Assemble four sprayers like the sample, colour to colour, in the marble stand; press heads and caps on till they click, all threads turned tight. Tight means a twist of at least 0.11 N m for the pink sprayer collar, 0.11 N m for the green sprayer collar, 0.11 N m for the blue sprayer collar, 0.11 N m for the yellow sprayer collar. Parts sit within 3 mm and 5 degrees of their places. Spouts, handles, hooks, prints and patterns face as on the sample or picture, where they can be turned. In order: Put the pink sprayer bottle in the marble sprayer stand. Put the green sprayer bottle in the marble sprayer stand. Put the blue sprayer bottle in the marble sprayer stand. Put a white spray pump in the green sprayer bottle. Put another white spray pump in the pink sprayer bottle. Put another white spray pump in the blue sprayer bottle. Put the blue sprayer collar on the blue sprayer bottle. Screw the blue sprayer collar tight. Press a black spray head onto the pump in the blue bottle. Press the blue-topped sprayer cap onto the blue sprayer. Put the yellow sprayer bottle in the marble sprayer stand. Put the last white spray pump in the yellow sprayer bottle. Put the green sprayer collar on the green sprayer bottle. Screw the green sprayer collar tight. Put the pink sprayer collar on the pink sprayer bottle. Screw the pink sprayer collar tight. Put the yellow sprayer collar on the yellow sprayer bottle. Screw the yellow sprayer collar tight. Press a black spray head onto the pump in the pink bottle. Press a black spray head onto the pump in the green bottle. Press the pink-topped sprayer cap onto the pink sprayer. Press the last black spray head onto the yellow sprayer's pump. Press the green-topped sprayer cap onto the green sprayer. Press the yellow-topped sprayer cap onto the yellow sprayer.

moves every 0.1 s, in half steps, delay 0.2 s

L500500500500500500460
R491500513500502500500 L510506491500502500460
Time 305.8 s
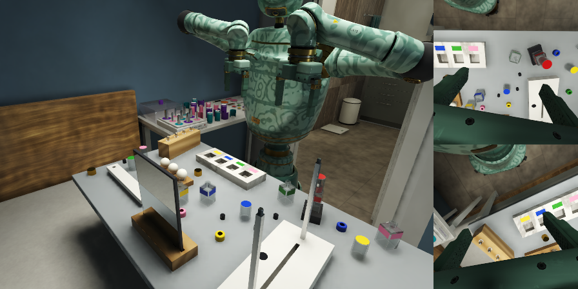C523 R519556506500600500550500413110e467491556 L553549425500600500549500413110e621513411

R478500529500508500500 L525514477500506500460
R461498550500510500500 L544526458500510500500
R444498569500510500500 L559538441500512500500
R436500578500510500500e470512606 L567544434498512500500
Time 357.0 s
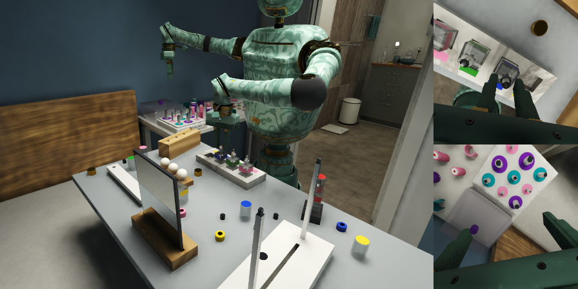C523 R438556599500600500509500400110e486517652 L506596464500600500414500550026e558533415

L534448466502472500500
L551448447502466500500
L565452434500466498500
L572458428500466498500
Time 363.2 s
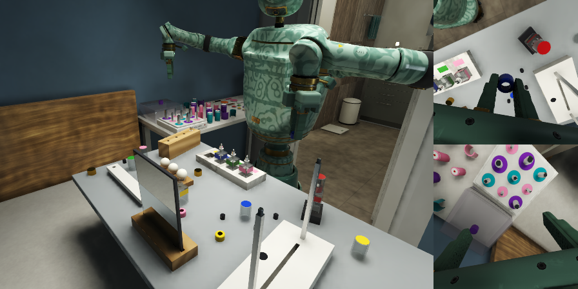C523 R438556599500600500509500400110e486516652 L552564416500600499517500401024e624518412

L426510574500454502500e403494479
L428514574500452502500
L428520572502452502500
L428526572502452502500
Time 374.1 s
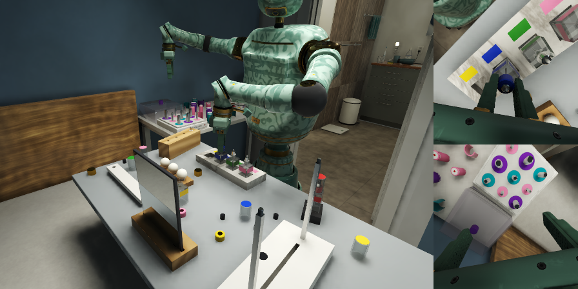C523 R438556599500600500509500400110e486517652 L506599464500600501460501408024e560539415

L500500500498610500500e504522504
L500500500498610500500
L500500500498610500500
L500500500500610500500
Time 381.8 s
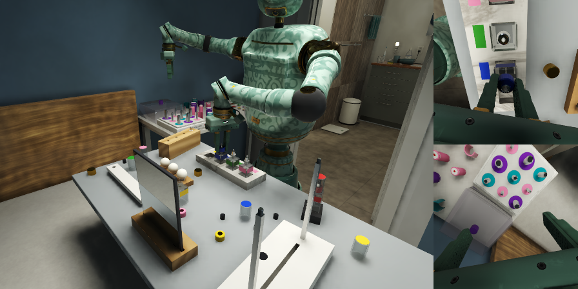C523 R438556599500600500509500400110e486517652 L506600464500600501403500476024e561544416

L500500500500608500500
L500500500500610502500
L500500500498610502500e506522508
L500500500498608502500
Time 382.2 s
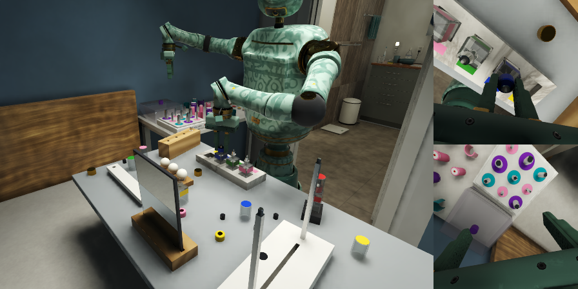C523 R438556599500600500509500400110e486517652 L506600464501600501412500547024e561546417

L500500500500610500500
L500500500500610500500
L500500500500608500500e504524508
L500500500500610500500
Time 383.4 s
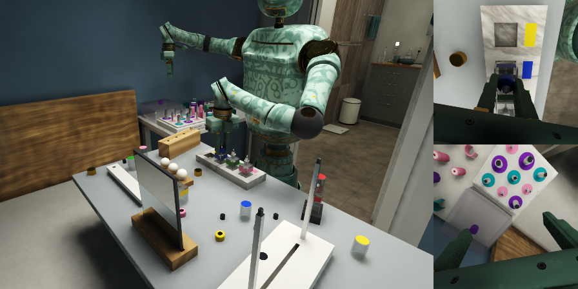C523 R438556599500600500509500400110e486517652 L506600463500600500589500546024e563557421

hold
L502500500500500500512
hold
hold
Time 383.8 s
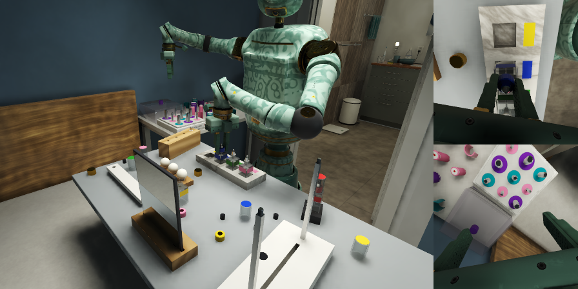C523 R438556599500600500509500400110e486517652 L506600464500600499589500546024e563557421

hold
L500498500500490500500e502506502
L500498500500450500500
L500500500502414500500
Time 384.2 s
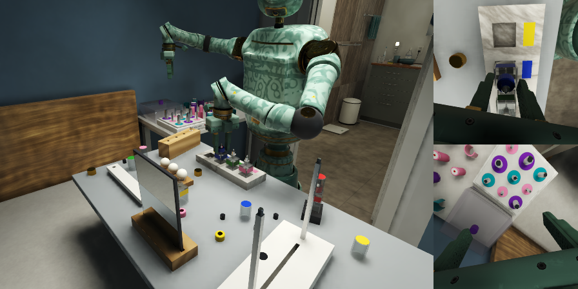C523 R438556599500600500509500400110e486517652 L506600464500600499588500548036e563557422

L500500500500400502500
L500498500500396502500
L500498500500396500500
L502500500502398500500e498486494
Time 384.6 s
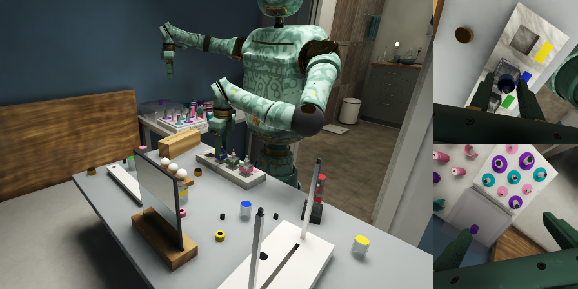C523 R438556599500600500509500400110e486517652 L506600464500600500543500590036e562554420

L502500500500396500500
L502498500500396500500
L500498500500396500500
L500498502500398500500e498488496
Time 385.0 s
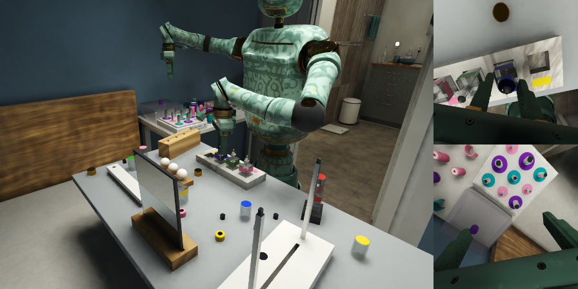C523 R438556599500600500509500400110e486517652 L506600464500600500465500594036e562550418

L500498502500398502500
L500500500500396502500
L500500500502396500500
L502498500502406500500
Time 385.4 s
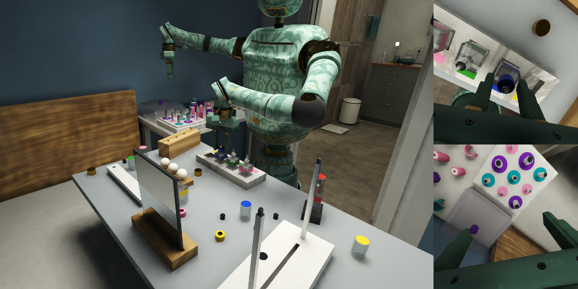C523 R438556599500600500509500400110e486517652 L506600464500600500409500541036e561547417

L502498500500444500500
hold
hold
L500500500500500500464
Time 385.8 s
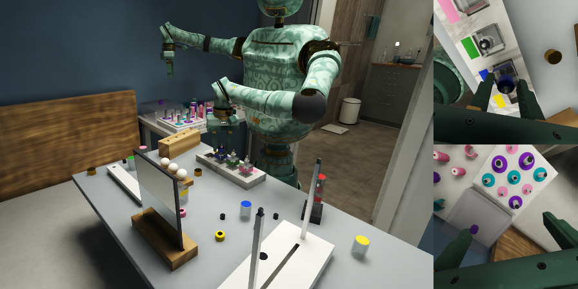C523 R438556599500600500509500400110e486517652 L506600464500600500401500488036e560543416

hold
hold
hold
hold
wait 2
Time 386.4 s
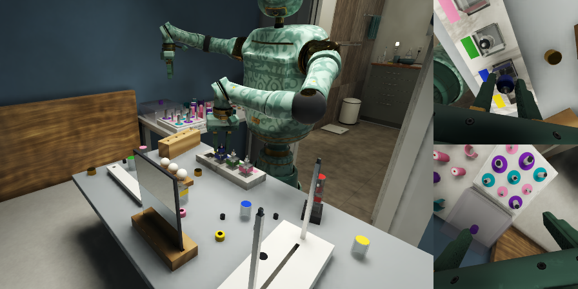C523 R438556599500600500509500400110e486517652 L506600464500600500401500488024e560544416

L502500500500530500500
L502500500500574500500
L502500500500602498500e504520506
L502500500500608498500
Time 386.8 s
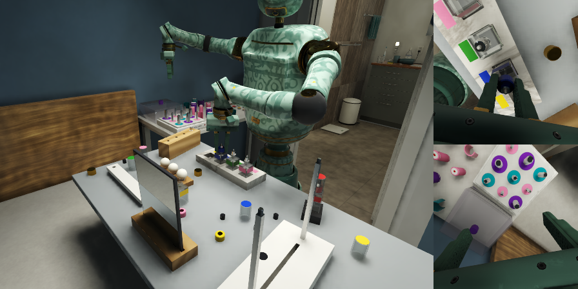C523 R438556599500600500509500400110e486517652 L506600464499600500400499505024e561544416

L502500502500608500500
L502500502498608500500
L502500500498610500500
L502500500500608498500e504522508
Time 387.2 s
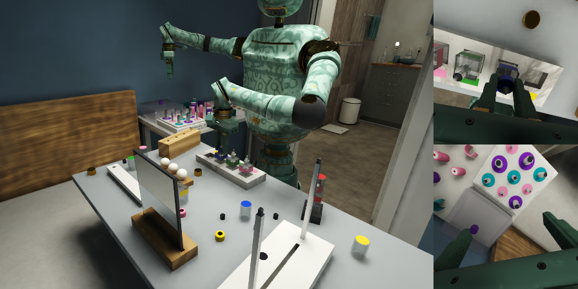C523 R438556599500600500509500400110e486517652 L506600464500600500444500583024e562549418

L502500500500602498500
L502500500498592500500
L502500500500570500500
L500500498500548500500
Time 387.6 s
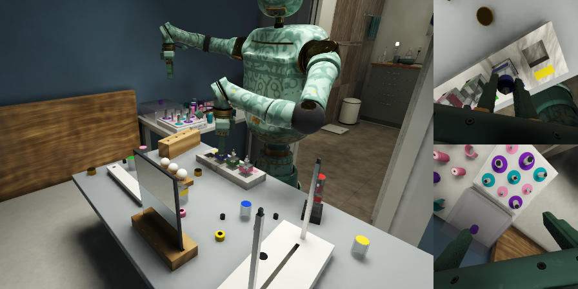C523 R438556599500600500509500400110e486517652 L506600464500600500518500598024e562553420

L500500498500530500500
L502500500498520500500
L502500500498518500500
L502500500500518500500
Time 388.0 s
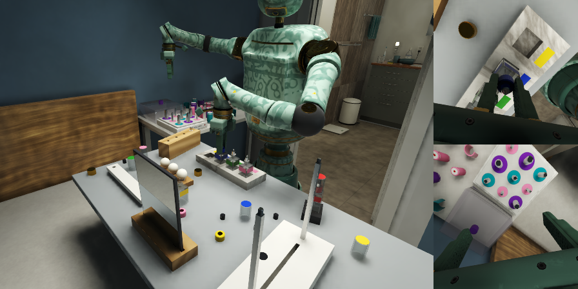C523 R438556599500600500509500400110e486517652 L506600464500600501542499591024e563554420

L502500498500516500500
L502500498498516498500
L500500498498514498500
L500500498500510500500
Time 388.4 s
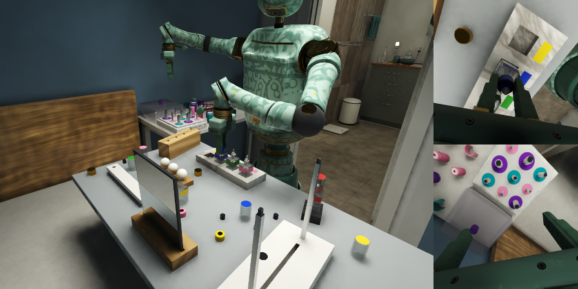C523 R438556599500600500509500400110e486517652 L506600464500600501554500584024e563554420

L502500498500508500500
L502500500500498500500
hold
hold
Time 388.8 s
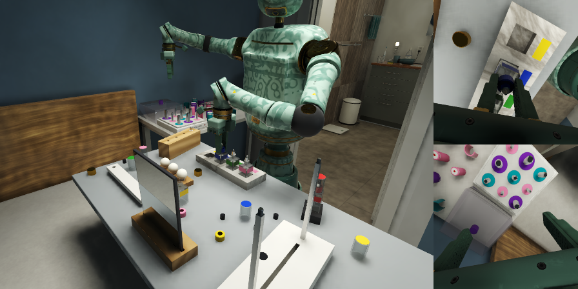C523 R438556599500600500509500400110e486517652 L506600464501600501559499581024e563554420

hold
hold
L500500500500500500512
hold
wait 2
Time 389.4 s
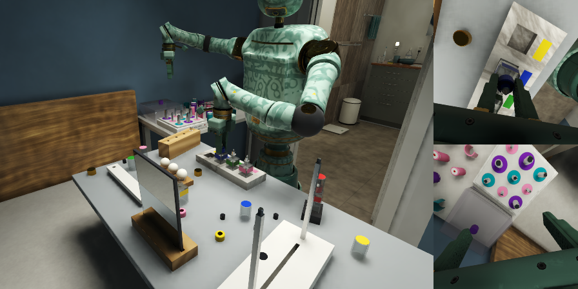C523 R438556599500600500509500400110e486517652 L506600464500600500557499582035e563554420

L502484500
L502460500
L502446498500490500500
L502446494500474500500
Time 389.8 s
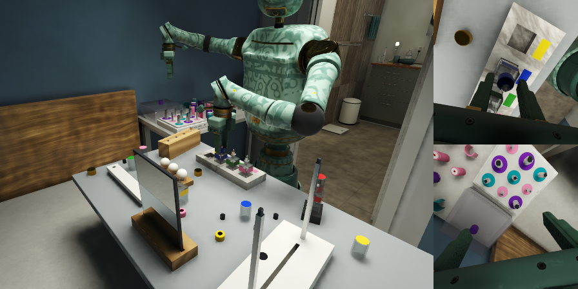C523 R438556599500600500509500400110e486517652 L506598464500600501557499582036e562553420

L505456482500456498500
L510466465500440498500
L514474453500432500500
L515480447500430500500
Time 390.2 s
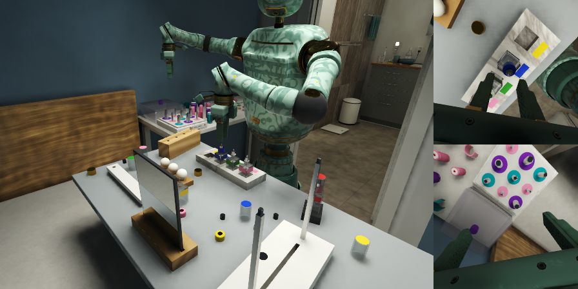C523 R438556599500600500509500400110e486517652 L506587461501600500535499594036e561544416

L517482441500430500500
L519484437500430500500
L518486433500428500500
L518488433498428500500
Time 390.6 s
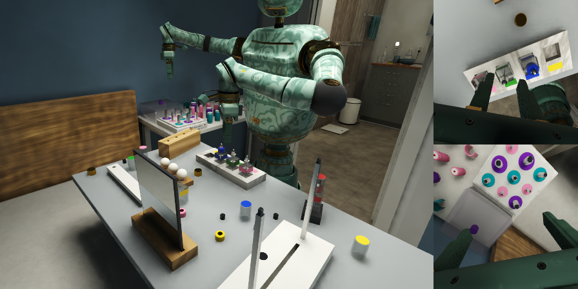C523 R438556599500600500509500400110e486517652 L510583449500600501482499598036e569536411

L518488431498430500500
L518488431500430500500
L520488431500430500500
L520490429500430498500
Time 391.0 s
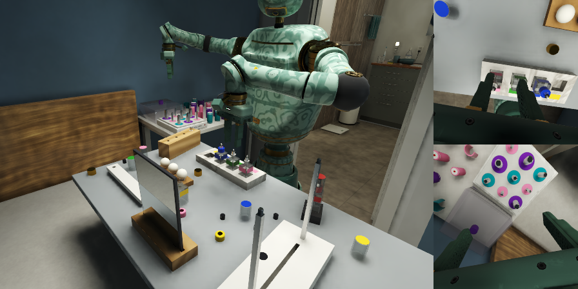C523 R438556599500600500509500400110e486517652 L514580433500600500433500574036e580531407

L520492429500430500500
L518492431498430500500
L518492431498430500500
L518494431500430500500
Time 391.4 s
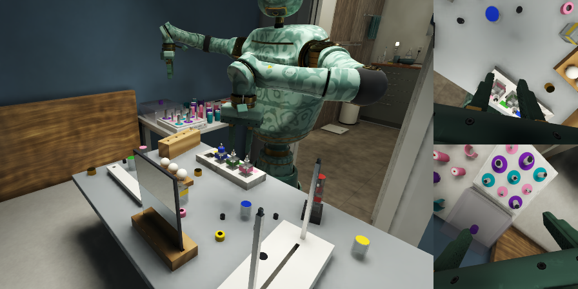C523 R438556599500600500509500400110e486517652 L518578418500600500404500528036e589527406

L520496431500430500500
L520498433498430500500
L519498437498430500500
L517500437500430500500
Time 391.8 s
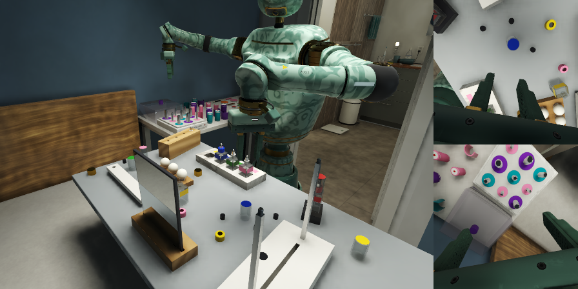C523 R438556599500600500509500400110e486517652 L523577402500600500403500474036e594525406

L515504441500430500500
L515506445498430500500
L514510455498434500500
L510514467500436500500
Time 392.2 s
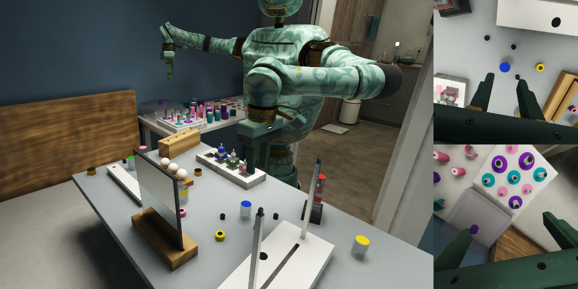C523 R438556599500600500509500400110e486517652 L527578387500600500436500423036e596524406

L507534480500452500500
L502568492498478500500
L500592498498494500500
L500600500
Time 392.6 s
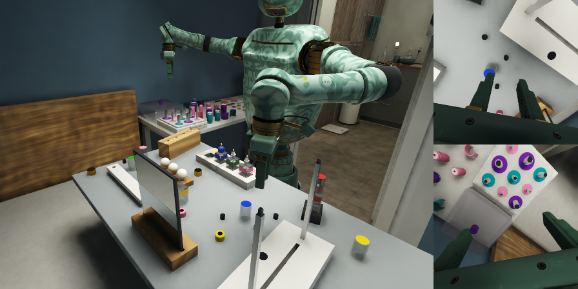C523 R438556599500600500509500400110e486517652 L528587382501600500466500406036e596526406

L502586500
L500560502
L500532502
L500512500
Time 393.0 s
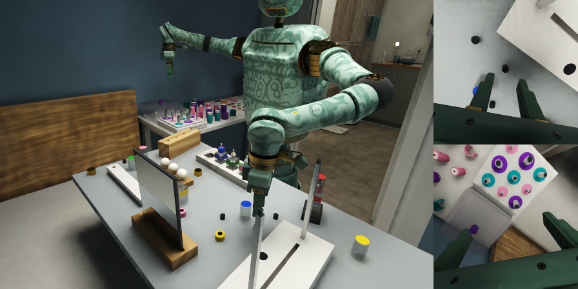C523 R438556599500600500509500400110e486517652 L528604382501600500467500406036e594532407

hold
hold
L500518502500500502496
L502538502
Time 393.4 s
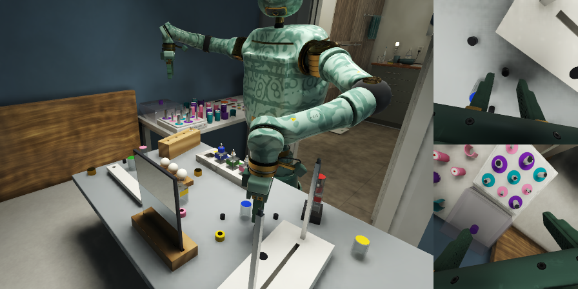C523 R438556599500600500509500400110e486517652 L528607382501600500467500406036e593534407

L502542500
L500534498
L500522500
L500512502
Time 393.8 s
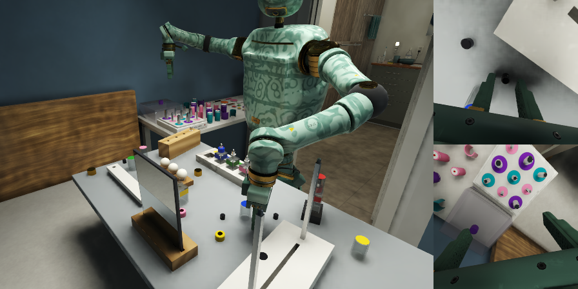C523 R438556599500600500509500400110e486517652 L528614382500600500467500406032e592536407

L500506502
hold
hold
hold
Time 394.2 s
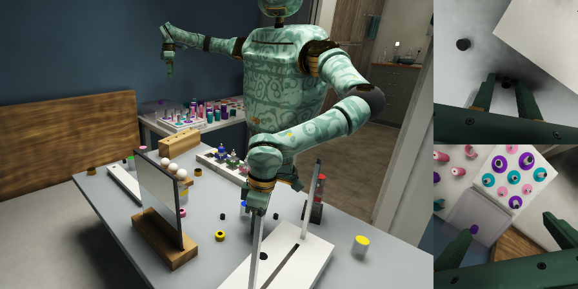C523 R438556599500600500509500400110e486517652 L528617383500600500467500406032e591538408

L502498500500500500468
hold
hold
L500500500
L500486500
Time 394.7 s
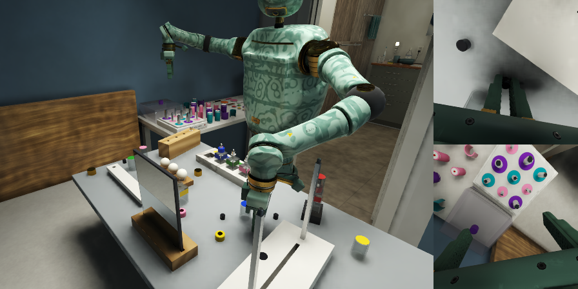C523 R438556599500600500509500400110e486517652 L528617382500600500467500406013e591538408

L500462500
L502434500
L500408502
L500394502e514456493
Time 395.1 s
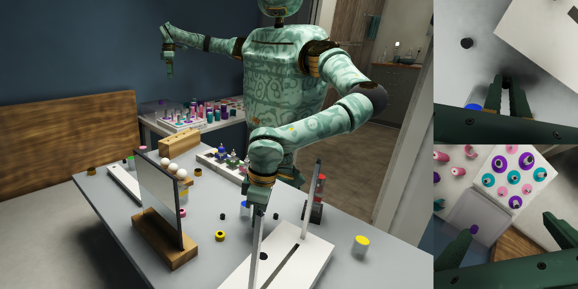C523 R438556599500600500509500400110e486517652 L528612382500600500467499406013e592536407

L500392500e508454494
L500402502502498500500e506464496
L500418504502494500500
L497440518500484498500
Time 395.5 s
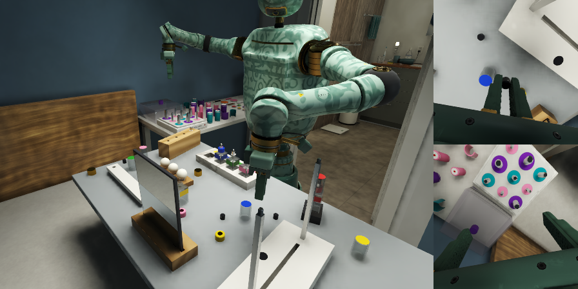C523 R438556599500600500509500400110e486517652 L528589382499600499467499406013e596527406

L490462543500470498500
L482480571500460500500
L475490591502456500500
L473494602502454500500
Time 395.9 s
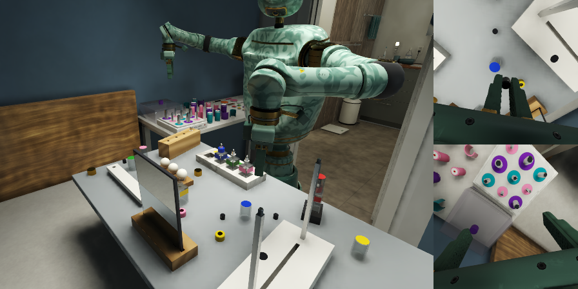C523 R438556599500600500509500400110e486517652 L526577392500600499487499401013e597522406

L473500604502454500500
L473504604502456502500
L472506606502458502500
L472508606502458500500
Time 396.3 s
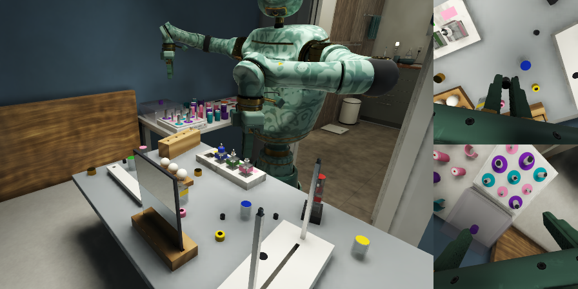C523 R438556599500600500509500400110e486517652 L520577411500600499518499402013e593521405

L471510604502458500500
L473512604502458502500
L473514604502458502500
L473518604502456500500
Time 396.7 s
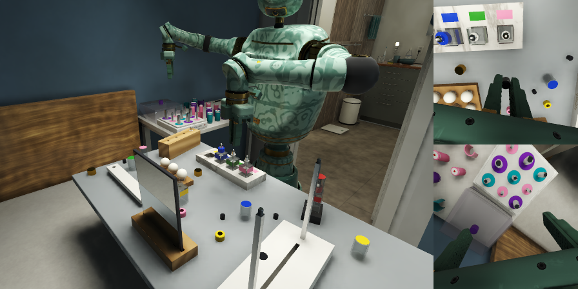C523 R438556599500600500509500400110e486517652 L514579434500600499548499412013e582521406

L473522602502454500500
L477524587500454502500
L484528567500458502500
L490528543502468502500
